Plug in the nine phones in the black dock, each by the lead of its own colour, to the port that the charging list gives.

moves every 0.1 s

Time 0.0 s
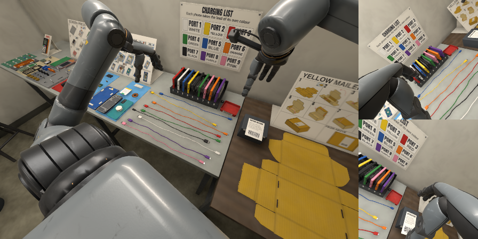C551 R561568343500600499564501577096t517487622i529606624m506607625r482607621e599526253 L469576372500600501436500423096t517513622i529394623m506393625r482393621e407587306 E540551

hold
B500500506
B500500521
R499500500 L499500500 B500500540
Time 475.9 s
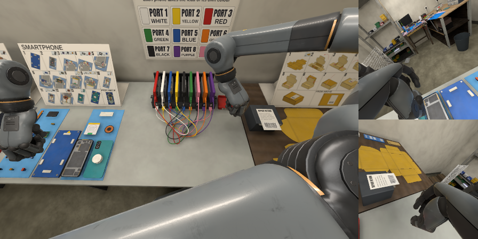C556 R551603334510599510558502419015t517531624i525563624m506563624r487540567e597524309 L388601292491600499493500600008t518471608i525437609m506456575r487460566e379519241 E483556

R461502517502476498500e464496528
R461502517502476499500e463496524
R462502516502476499500e462497521
R462503516502477499500
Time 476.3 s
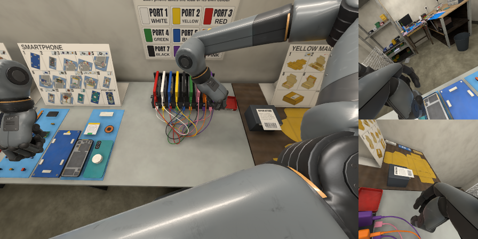C556 R536604341508599515581502441015t517531624i525563624m506563624r487540567e580522321 L388601292491600499493500600008t518471608i525437609m506456575r487460566e379519241 E483556

R462503517502477499500
R463505518502476499500
R464507519502477498500
R466510519502481499500
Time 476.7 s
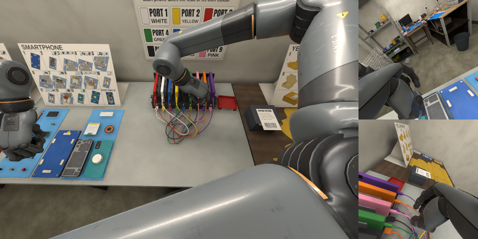C556 R517607350505598520597500477015t517531624i525563624m506563624r487540567e565523327 L388601292491600499493500600008t518471608i525437609m506456575r487460566e379519241 E483556

R469513519501485500500
R477516517501491500500
R486516515501496500500
R493513511
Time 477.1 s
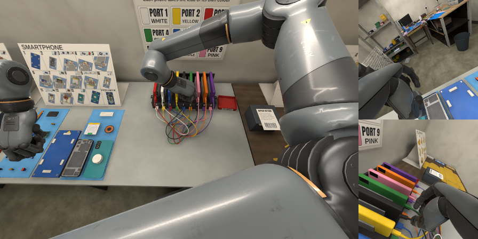C556 R507613357502598521600499492015t517531624i525563624m506563624r487540567e554527330 L388601292491600499493500600008t518471608i525437609m506456575r487460566e379519241 E483556

R498509505
R501505502
hold
hold
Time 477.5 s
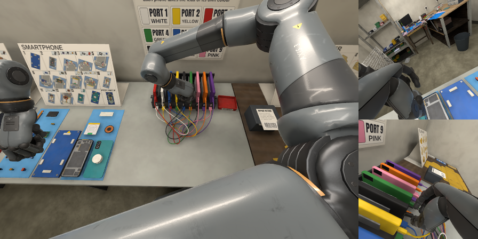C556 R506616359502598521600500492015t517531624i525563624m506563624r487540567e553529330 L388601292491600499493500600008t518471608i525437609m506456575r487460566e379519241 E483556

hold
R500501501497500501500
R500503503494500501500
R501506505492500501500
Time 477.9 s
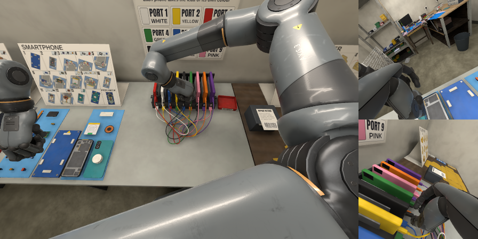C556 R506616359501599517600500492015t517531624i525563624m506563624r487540567e553530330 L388601292491600499493500600008t518471608i525437609m506456575r487460566e379519241 E483556

R500509506492500501500
R500510505495500501500
R500509503
R500506501499500500500
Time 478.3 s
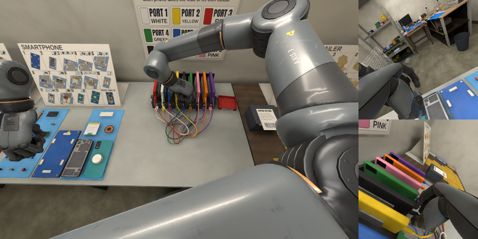C556 R506620361500600509600501492015t517531624i525563624m506563624r487540567e552533331 L388601292491600499493500600008t518471608i525437609m506456575r487460566e379519241 E483556

R500503500
hold
hold
Rt500504499i500498500m500498500
R500500500t500507499i500496500m500496500
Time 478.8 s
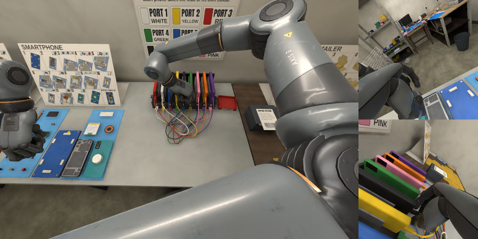C556 R506621361500600508600500492014t517532624i525563624m506563624r487540567e552534331 L388601292491600499493500600008t518471608i525437609m506456575r487460566e379519241 E483556

hold
Rt500504500i500496500m500496500
Rt500503500i500496500m500496500
Rt500503500i500496500m500496500
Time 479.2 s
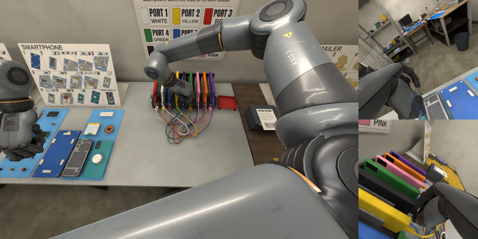C556 R506621361500600508600500492004t517537623i525559625m506558625r487540567e552534331 L388601292491600499493500600008t518471608i525437609m506456575r487460566e379519241 E483556

Rt500498500i500501500m500495500
Rt501505499i500497499m500497499
Rt502518494i499491497m500492496r500500498
Rt504529488i499485495m500488493r500500497
